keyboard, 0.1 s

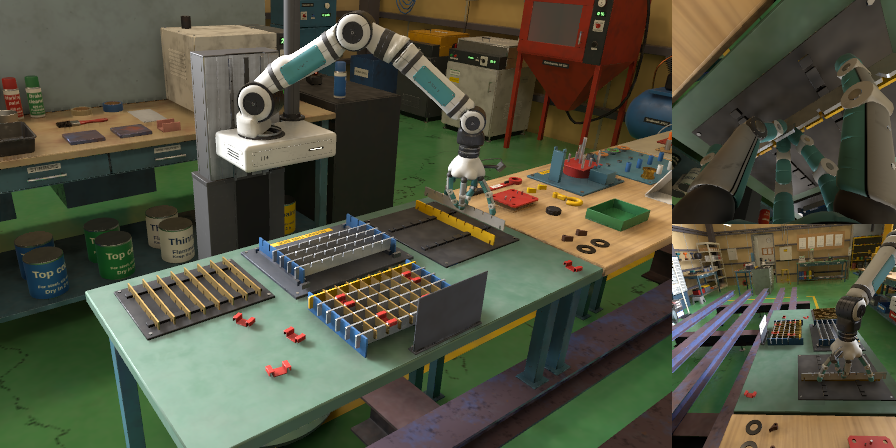R 393 639 1582, 0 100 0, -81 0 -59, 2, tips 0 -8 146, 89 -29 145, 6 7 148, -6 7 147, -90 -29 145. Base. Camera 703, 1 41 91, 100 -3 0

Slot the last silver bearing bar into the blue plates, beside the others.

> a2 r3 s1 x2
